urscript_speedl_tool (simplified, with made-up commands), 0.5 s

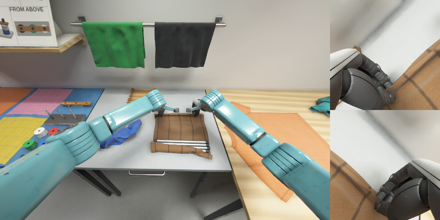R 166 515 480, 0 100 2, 1 -2 100, 0, tips 16 42 122, 21 55 124, 4 56 123. L -20 515 481, 0 100 2, -1 2 -100, 0, tips 16 -41 122, 21 -55 124, 5 -55 123. Base. Head 0 45. Camera 1290, 0 71 71, 100 0 0

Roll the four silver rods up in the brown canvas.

right: speedl(in_tool([-0.001, -0.009, -0.035, -0.07, -0.01, 0.01]), a=5)
right: rq_move(255)
right: set_thumb([0.000, 0.000, 0.000])
right: set_index([0.000, 0.000, 0.000])
right: set_middle([0.000, 0.000, 0.000])
left: speedl(in_tool([-0.002, 0.011, -0.035, 0.05, -0.01, 0.00]), a=5)
left: rq_move(253)
left: set_thumb([0.001, -0.002, 0.001])
left: set_index([0.000, 0.002, -0.001])
left: set_middle([0.000, 0.000, 0.000])
set_base([0.000, 0.000, 0.000])
set_head([0.00, 0.00])
